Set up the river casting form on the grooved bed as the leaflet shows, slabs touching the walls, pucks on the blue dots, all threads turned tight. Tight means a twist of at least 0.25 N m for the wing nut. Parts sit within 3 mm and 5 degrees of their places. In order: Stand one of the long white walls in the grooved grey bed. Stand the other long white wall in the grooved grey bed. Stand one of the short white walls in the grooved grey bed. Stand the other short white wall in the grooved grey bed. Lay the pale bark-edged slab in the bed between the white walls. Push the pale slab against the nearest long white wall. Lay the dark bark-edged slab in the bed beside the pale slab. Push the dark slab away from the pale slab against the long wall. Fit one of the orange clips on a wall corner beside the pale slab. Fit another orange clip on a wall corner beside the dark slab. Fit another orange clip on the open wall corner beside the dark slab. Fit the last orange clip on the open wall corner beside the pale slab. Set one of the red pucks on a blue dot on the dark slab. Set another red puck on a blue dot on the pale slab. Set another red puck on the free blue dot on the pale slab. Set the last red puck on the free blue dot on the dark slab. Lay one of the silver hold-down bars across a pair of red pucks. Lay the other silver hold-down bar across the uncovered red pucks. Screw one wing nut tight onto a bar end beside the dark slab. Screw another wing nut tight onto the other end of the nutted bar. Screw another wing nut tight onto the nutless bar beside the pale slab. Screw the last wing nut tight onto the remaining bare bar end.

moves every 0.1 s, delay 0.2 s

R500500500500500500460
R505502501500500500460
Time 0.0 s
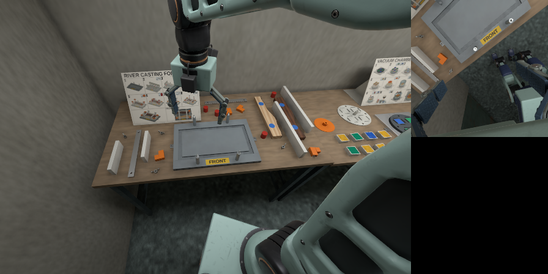C553 R492588338500600501596500472138e532501261 E517552

R514505504500499500460
R526508508500497500460
R537512511500497500460
R545515513500496500460
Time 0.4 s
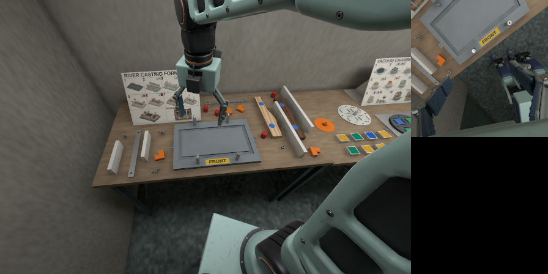C553 R498590340500600501597500474104e533500261 E517552

R550517515500496500460
R552517516500496500471
R552516515500495499500
R553517515500495499500
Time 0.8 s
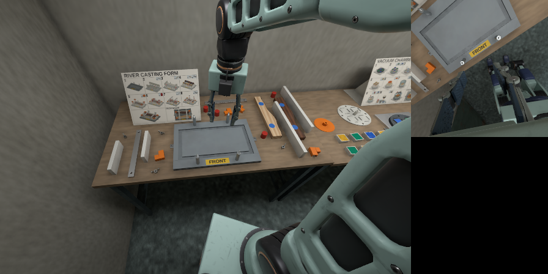C553 R519597346499600500598501479046e535501264 E517552

R551517516501496500500
R552517516501496500500
R552517516500495499500
R552518516500495499500
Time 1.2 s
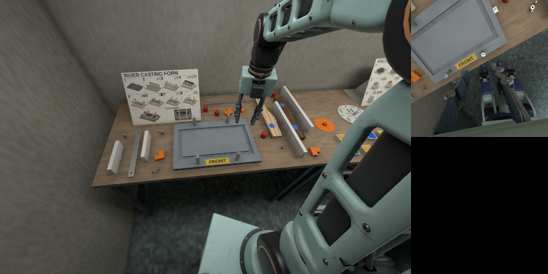C553 R542605353499600500599501486046e538502271 E517552

R551518515501496499500
R551517515501496499500
R552517515500495499500
R553517516500495499500
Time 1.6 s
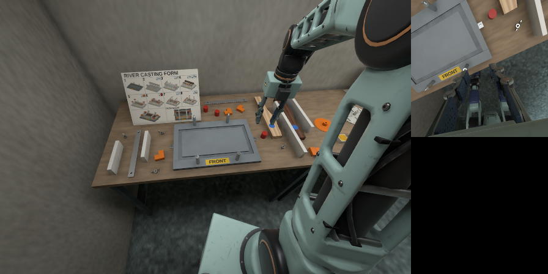C553 R565612360500600500600500493046e543507283 E517552

R551517516501496500500
R551517515501496500500
R551517515501495499500
R552517516501495499500
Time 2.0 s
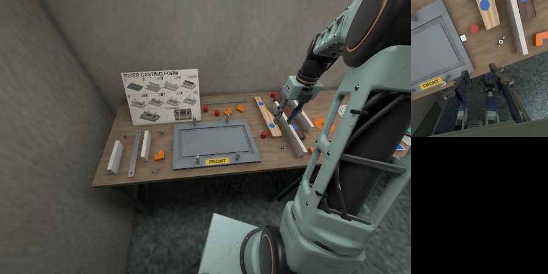C553 R587620367499600500600501500046e552514295 E517552

R551517516500496499500
R549517515500496499500
R546516514501496499500e524528519
R537512511501497499500
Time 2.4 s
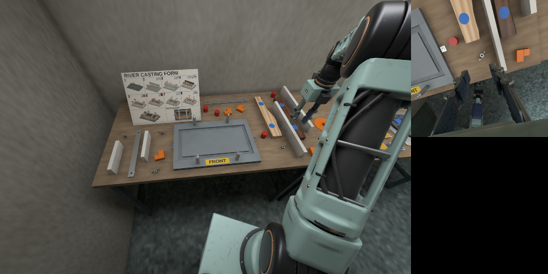C553 R610627374500600499600500508046e565526306 E517552

R526508508501498499500
R514504505501498499500
R505502502
R501500500500500500500
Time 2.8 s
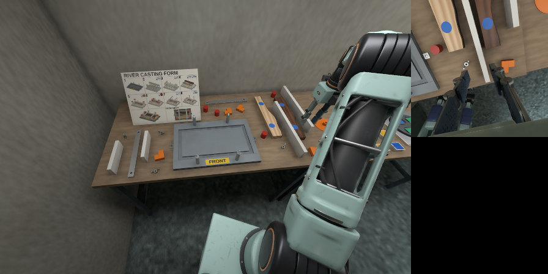C553 R622631377500600500599500512046e572534311 E517552

hold
R500500500
R499500500500500500494
R499503504
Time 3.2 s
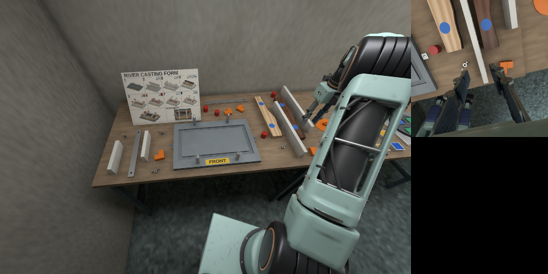C553 R622631378500600500599500512046e572534311 E517552

R499509510
R498518519
R497524526
R497529532
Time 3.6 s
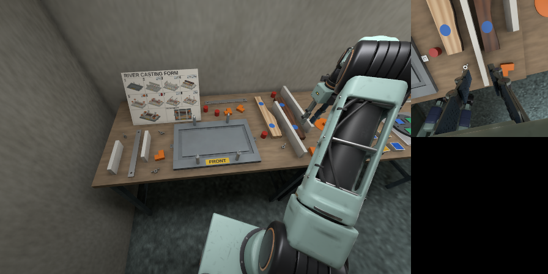C553 R622635382500600500599500512040e573539314 E517552

R496533537
R496534536501500499500
R497533532
R498532523
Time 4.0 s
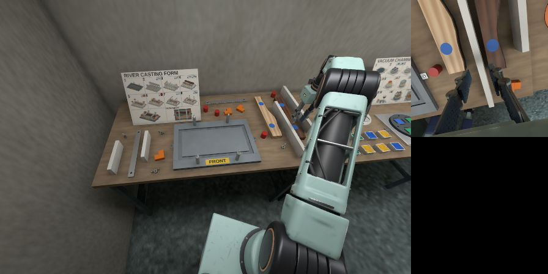C553 R620649396500600499599500512040e576559323 E517552

R499531512
R500526505
R501521502
R501514501
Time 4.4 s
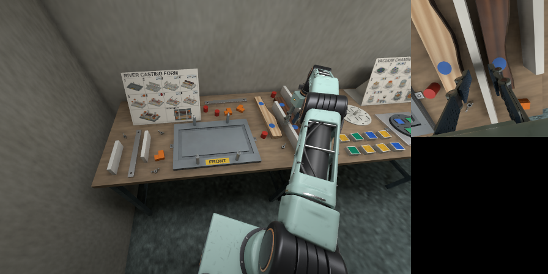C553 R619662403501600500599499511040e577575328 E517552

hold
hold
hold
hold
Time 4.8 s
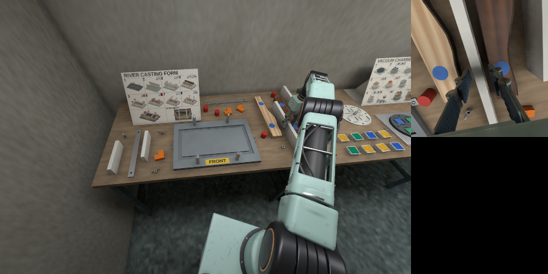C553 R620665403501600500599499511040e578577328 E517552

R500500500500500500460
hold
hold
hold
hold
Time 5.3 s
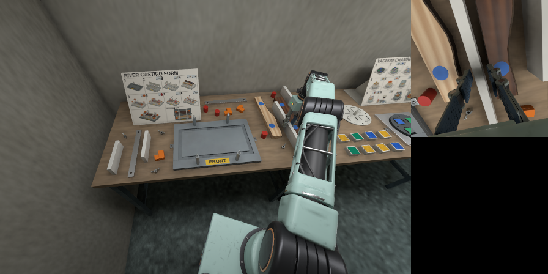C553 R619665403501600500599499511029e578577328 E517552

hold
R500498500
R500489500
R500476500
